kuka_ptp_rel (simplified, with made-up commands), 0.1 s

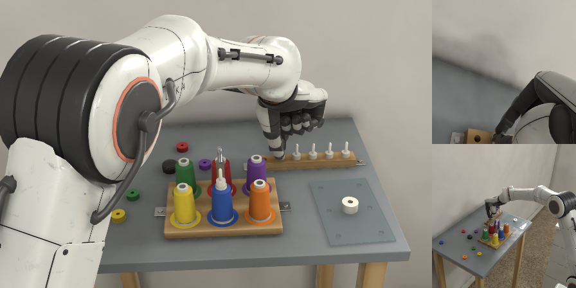R joints 23 31 84 -3 26 -11, 768 -275 47, 8 -3 -100, 93 -36 9, 0, tips 22 57 176, 24 78 178, 9 61 101, -14 57 90, -30 56 81. Torso joints 342. Camera -87 -207 627, 83 6 -55, 4 -100 -5

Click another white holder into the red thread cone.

PTP_REL {A1 0.04, A2 -0.10, A3 -0.11, A4 -0.03, A5 0.24, A6 -0.12}
SET_middle({middle_x 0.0, middle_y -0.6, middle_z -1.6})
SET_ring({ring_x 0.1, ring_y -0.5, ring_z -1.2})
SET_little({little_x 0.5, little_y -0.2, little_z -1.5})
